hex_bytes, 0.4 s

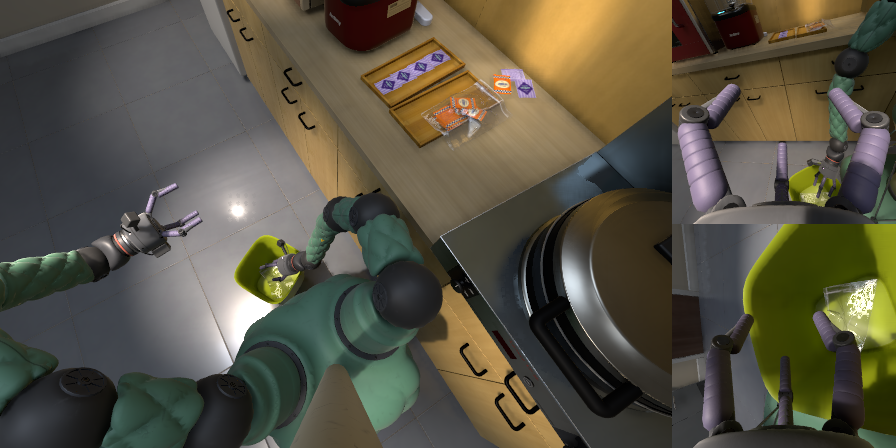R -272 1244 300, -75 66 0, 32 38 87, 75. L -350 666 320, 78 7 62, 62 -28 -74, 102. Camera 1546, 0 93 38, 100 0 0

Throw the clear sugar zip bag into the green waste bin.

9A55A458580080080042C800800800800800800000
